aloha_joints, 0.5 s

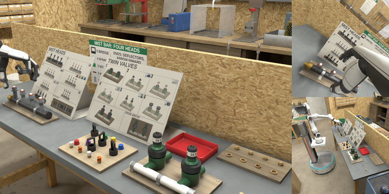R joints -30 -15 123 -35 43 28, 505 219 152, 5 2 -100, 99 12 5, 112, tips 21 2 176, 34 135 178, 9 135 178, -14 57 94, -30 55 84. Torso joints 352. Base. Camera 95 -1225 581, 59 73 -35, 77 -63 0
[-0.529, -0.260, 2.143, -0.618, 0.743, 0.481, 0.82, 0.021, 0.002, 0.176, 0.034, 0.135, 0.178, 0.009, 0.135, 0.178, -0.014, 0.057, 0.094, -0.030, 0.055, 0.084, 0.352, 0.000, 0.000, 0.000]

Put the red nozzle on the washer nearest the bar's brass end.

[-0.324, -0.343, 2.214, -0.644, 0.778, 0.502, 0.50, 0.021, 0.026, 0.176, 0.034, 0.112, 0.178, 0.009, 0.112, 0.178, -0.014, 0.057, 0.094, -0.029, 0.055, 0.084, 0.352, 0.000, 0.000, 0.000]
